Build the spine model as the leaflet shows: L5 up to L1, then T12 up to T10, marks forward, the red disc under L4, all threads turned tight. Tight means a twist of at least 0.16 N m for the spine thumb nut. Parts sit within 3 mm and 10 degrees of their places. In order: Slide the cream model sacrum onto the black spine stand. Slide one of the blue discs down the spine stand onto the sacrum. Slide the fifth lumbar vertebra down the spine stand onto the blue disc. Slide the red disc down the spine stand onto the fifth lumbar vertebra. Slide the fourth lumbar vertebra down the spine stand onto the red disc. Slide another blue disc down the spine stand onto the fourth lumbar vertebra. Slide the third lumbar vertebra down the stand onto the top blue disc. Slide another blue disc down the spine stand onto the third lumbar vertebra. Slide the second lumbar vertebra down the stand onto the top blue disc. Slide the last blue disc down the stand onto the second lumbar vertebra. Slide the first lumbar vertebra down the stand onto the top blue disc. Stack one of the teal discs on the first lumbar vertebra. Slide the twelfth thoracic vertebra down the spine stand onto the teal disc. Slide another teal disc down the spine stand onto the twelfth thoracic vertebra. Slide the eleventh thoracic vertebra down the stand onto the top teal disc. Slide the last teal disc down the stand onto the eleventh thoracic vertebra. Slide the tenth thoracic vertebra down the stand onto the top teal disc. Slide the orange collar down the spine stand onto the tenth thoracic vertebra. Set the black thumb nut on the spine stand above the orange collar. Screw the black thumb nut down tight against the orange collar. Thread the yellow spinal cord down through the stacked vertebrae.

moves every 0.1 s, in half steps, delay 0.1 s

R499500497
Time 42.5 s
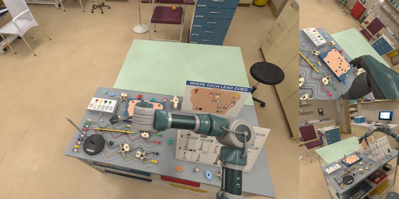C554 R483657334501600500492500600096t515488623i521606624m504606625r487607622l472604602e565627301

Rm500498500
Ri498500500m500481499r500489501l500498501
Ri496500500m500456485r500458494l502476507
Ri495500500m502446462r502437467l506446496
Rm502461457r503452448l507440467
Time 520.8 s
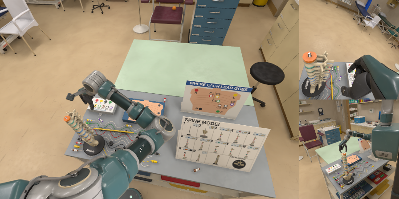C554 R414661354493598483428507569026t515519625i515575626m506544574r490540566l479539560e502640307

R535618456509532493500t500505499i500494499m500500499r500500499
R529622455509528493500t499499500i499502500m500500501r500500501l500500501
R525624458507524492500t500499500
R521626459507520494500
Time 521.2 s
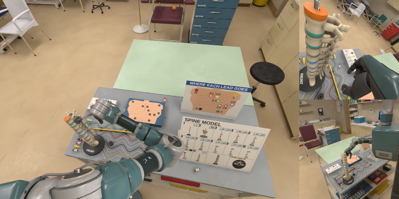C554 R422685346494599491447505585019t515523624i515570625m506544574r490540565l478539559e510647291

R518624460509518495500
R518616460509516495500
R516604465507516492500
R514586471505512493500
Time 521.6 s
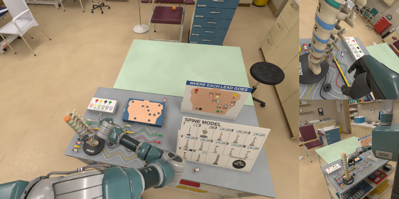C554 R426710339497600496458502591022t515521624i515573625m506544575r490540566l478539560e510655277

R510570476504510495500
R509550484503508497500
R503534488
R502516494503502499500
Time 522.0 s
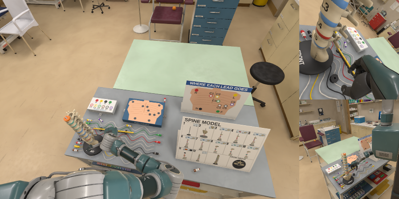C554 R429725334500600499465501594022t515521624i515573625m506544575r490540566l478539560e506660268

R500504496
hold
hold
hold
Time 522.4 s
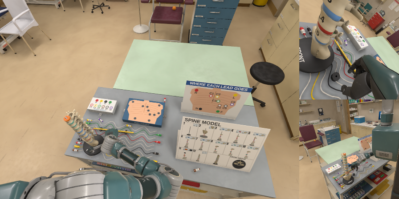C554 R429727333500600500466500594022t515521624i515573625m506544575r490540566l478539560e506661267

hold
hold
R500498500
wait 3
R493508497
R484516496
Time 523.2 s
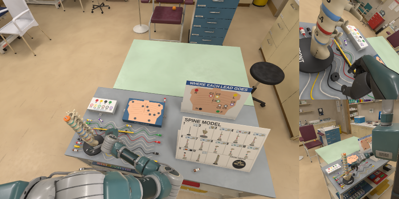C554 R429727334500600500466500594022t515521624i515573625m506544575r490540566l478539560e506661267

R475528497e481514505
R474536496498500499500
R478540495
R484538496
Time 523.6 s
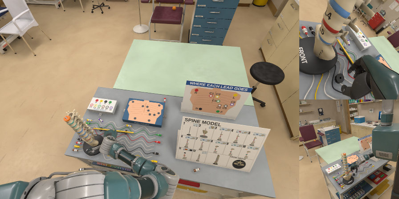C554 R426732333500600500466500594022t515521624i515573625m506544575r490540566l478539560e502664268

R491528496
R495518496
R497508497
hold
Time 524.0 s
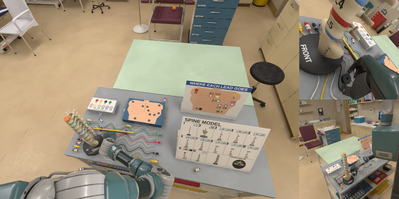C554 R423738333500600499466501594022t515521624i515573625m506544575r490540566l478539560e498666267

hold
hold
Rt500505500i500495500
hold
Ri500495500
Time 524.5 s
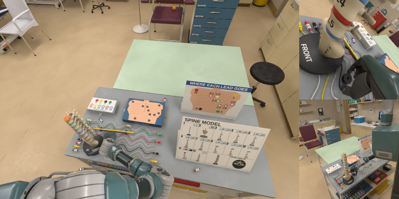C554 R423738333500600499466501594019t515524624i515571625m506544575r490540566l478539560e498666267

Rt500504500i500495500
Ri500497500
Rt500504499i501495499m500500499r500500499l501500499
Rt501512497i502487497m500500497r500500497l501500498
Rt502519494i503480493l501500497
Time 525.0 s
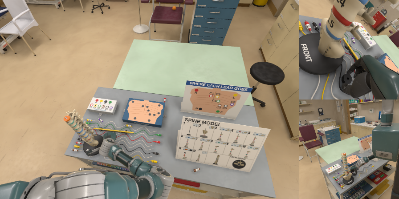C554 R423738333500600499466501594014t515526624i515567626m506544574r490540566l479539559e498666267

R499496497t502520494i503480493m500500497r500500497
R499488497t502521493i503479493m500500497r500500497l500500497
R498474499t502522493m500500497r500500497
R498460499m500500497r500500497l500500498
